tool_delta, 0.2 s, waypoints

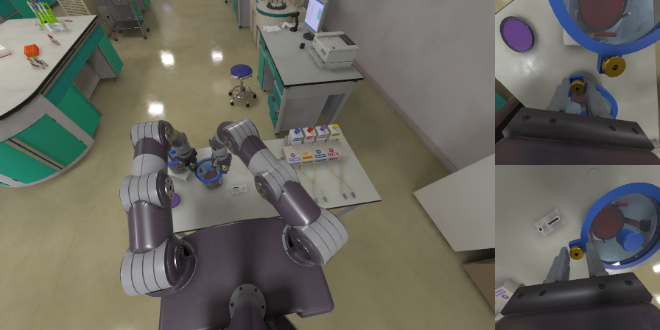R -128 805 482, 0 100 0, -98 0 18, 33. L -304 804 495, -1 100 1, 46 -1 89, 33. Base. Camera 970, 0 85 53, 100 0 0

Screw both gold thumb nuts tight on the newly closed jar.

R500500500500500443500 L500500500501500450500 B500500500
